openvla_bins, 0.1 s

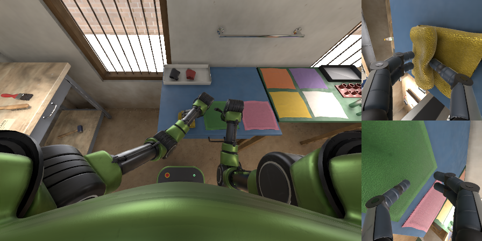R 322 -66 855, 29 -26 92, 30 -89 -34, 44, tips 0 -31 145, 12 30 147, -12 30 147. L 35 -22 877, -71 32 63, 71 32 63, 28, tips 0 23 146, 12 -22 147, -12 -22 146. Base. Head 0 63. Camera 1575, 0 -45 -89

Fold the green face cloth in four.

128 128 128 128 128 128 88 128 128 128 128 128 128 128 128 128 127 128 128 128 128 128 71 128 129 128 128 127 128 128 127 128 128 128 128 128 128
